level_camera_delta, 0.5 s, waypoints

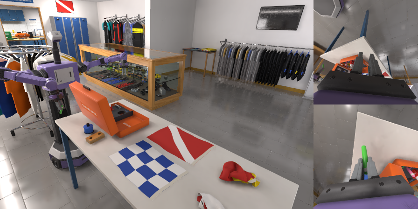R -770 639 1307, 24 97 -9, 36 0 93, 15. L -363 520 1985, 4 88 -47, 100 0 10, 20. Base. Camera 776, 1 41 91, 100 -2 0

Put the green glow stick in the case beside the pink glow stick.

R627491635491550488495 L500500500 B500500500
